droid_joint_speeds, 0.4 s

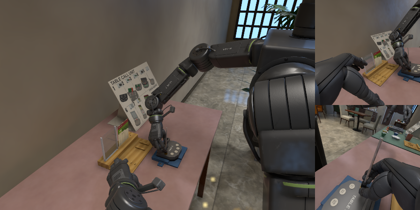R joints 79 23 -127 71 -30 54 102, 411 -81 64, -43 -7 -90, -16 99 0, 18, tips 13 24 104, 20 54 105, 5 55 106, -8 34 55, -18 33 50. L joints -21 25 15 125 79 -61 -20, 379 196 182, 9 -61 -78, -86 35 -36, 81, tips 13 10 103, 18 -89 104, 3 -89 105, -11 -90 102, -24 -88 86. Torso joints 830. Base. Camera 121 520 630, 43 -77 -47, -88 -48 0

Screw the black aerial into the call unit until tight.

[0.00, 0.00, 0.00, 0.01, 0.00, -0.01, 0.00, 0.90, 0.000, 0.010, 0.000, 0.000, -0.013, 0.000, 0.000, -0.017, -0.003, 0.000, 0.000, 0.000, 0.000, 0.000, 0.000, 0.00, 0.00, 0.00, 0.00, 0.00, 0.00, 0.00, 0.00, 0.000, 0.000, 0.000, 0.000, 0.000, 0.000, 0.000, 0.000, 0.000, 0.000, 0.000, 0.000, 0.000, 0.000, 0.000, 0.000, 0.000, 0.000, 0.000]
